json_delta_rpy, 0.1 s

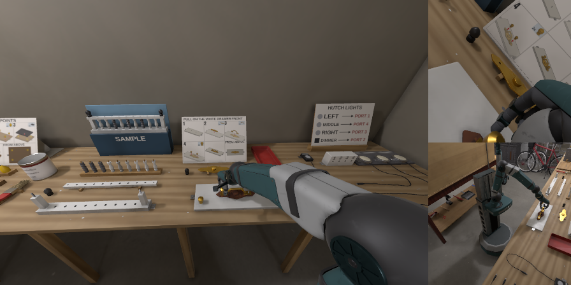R 496 244 905, 0 0 -100, 89 46 0, 16, tips 12 25 125, 19 68 125, 6 44 70. Base. Head 12 31. Camera 28 191 1451, 84 17 -52, 20 -98 0

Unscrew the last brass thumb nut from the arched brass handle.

{"arm": {"grip": 0.06, "thumb": {"thumb_x": 0.5, "thumb_y": 5.9, "thumb_z": -1.0}, "index": {"index_x": 1.1, "index_y": -5.7, "index_z": -1.0}}}
